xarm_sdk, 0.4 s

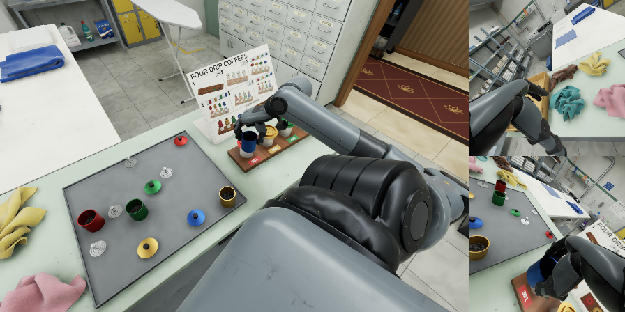R 357 -476 161, 0 1 -100, 97 26 0, 45, tips 17 17 123, 27 79 124, 6 78 124, -13 42 56. L 429 466 364, 0 0 -100, -98 -19 0, 96, tips 17 13 122, 29 -106 123, 6 -107 125, -18 -107 121. Base. Head -52 50. Camera 97 -60 659, 39 -50 -77, -79 -62 0
right.set_servo_cartesian([356.6, -476.0, 160.8, 179.9, -0.3, 104.8])
right.set_gripper_position(403)
right.move_thumb(16.9, 16.8, 123.5)
right.move_index(26.5, 79.3, 124.4)
right.move_middle(5.6, 78.2, 124.4)
right.move_ring(-13.5, 42.1, 56.4)
left.set_servo_cartesian([429.3, 465.6, 363.7, 179.7, -0.2, -79.3])
left.set_gripper_position(850)
left.move_thumb(16.9, 12.7, 121.9)
left.move_index(29.1, -106.0, 123.5)
left.move_middle(5.6, -106.9, 124.6)
left.move_ring(-18.0, -107.0, 121.0)
base.move(0.0, 0.0, 0.0)
head.move(-51.9, 50.5)

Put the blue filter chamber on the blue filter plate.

right.set_servo_cartesian([348.6, -549.5, 169.6, 179.9, -0.3, 87.8])
right.set_gripper_position(275)
right.move_thumb(18.0, 29.4, 121.5)
right.move_index(25.6, 71.8, 123.5)
right.move_middle(5.6, 71.8, 123.3)
right.move_ring(-13.4, 42.1, 56.3)
